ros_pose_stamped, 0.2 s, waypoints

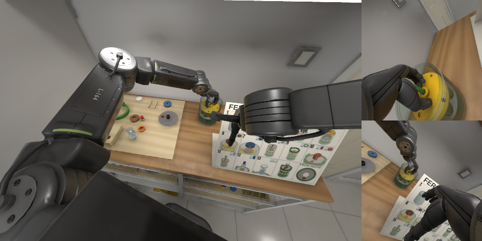R 402 -30 1106, 0 0 -100, 100 0 0, 81, tips 13 -10 103, 18 89 104, 3 90 105, -11 90 102, -24 88 86. L 644 84 977, 5 0 -100, -86 52 -4, 33, tips 13 -16 104, 20 -63 105, 5 -60 105, -9 -34 52, -18 -33 47. Base. Head 24 49. Camera 125 32 1423, 59 27 -76, 41 -91 0
right_pose: {position: {x: 0.4019, y: -0.0296, z: 1.1056}, orientation: {x: -0.707, y: -0.707, z: 0.001, w: 0.001}}
right_gripper: {position: 0.0806}
right_thumb: {thumb_x: 0.0125, thumb_y: -0.0104, thumb_z: 0.1033}
right_index: {index_x: 0.0177, index_y: 0.0890, index_z: 0.1043}
right_middle: {middle_x: 0.0033, middle_y: 0.0896, middle_z: 0.1053}
right_ring: {ring_x: -0.0105, ring_y: 0.0899, ring_z: 0.1022}
right_little: {little_x: -0.0237, little_y: 0.0879, little_z: 0.0857}
left_pose: {position: {x: 0.6438, y: 0.0843, z: 0.9772}, orientation: {x: -0.492, y: 0.870, z: -0.011, w: 0.022}}
left_gripper: {position: 0.0329}
left_thumb: {thumb_x: 0.0128, thumb_y: -0.0159, thumb_z: 0.1040}
left_index: {index_x: 0.0200, index_y: -0.0632, index_z: 0.1046}
left_middle: {middle_x: 0.0053, middle_y: -0.0596, middle_z: 0.1053}
left_ring: {ring_x: -0.0085, ring_y: -0.0342, ring_z: 0.0517}
left_little: {little_x: -0.0181, little_y: -0.0332, little_z: 0.0471}
base: {forward: 0.0000, left: 0.0000, turn_left: 0.000}
head: {pan: 0.419, tilt: 0.860}

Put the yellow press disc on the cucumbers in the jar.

right_pose: {position: {x: 0.4019, y: -0.0294, z: 1.1056}, orientation: {x: -0.707, y: -0.707, z: 0.001, w: 0.000}}
left_pose: {position: {x: 0.6435, y: 0.0839, z: 0.9944}, orientation: {x: -0.492, y: 0.870, z: -0.011, w: 0.022}}
left_gripper: {position: 0.0272}
left_thumb: {thumb_x: 0.0128, thumb_y: -0.0229, thumb_z: 0.1030}
left_index: {index_x: 0.0200, index_y: -0.0612, index_z: 0.1046}
left_middle: {middle_x: 0.0053, middle_y: -0.0566, middle_z: 0.1043}
left_ring: {ring_x: -0.0087, ring_y: -0.0334, ring_z: 0.0553}
left_little: {little_x: -0.0174, little_y: -0.0327, little_z: 0.0498}
base: {forward: 0.0000, left: 0.0001, turn_left: 0.000}
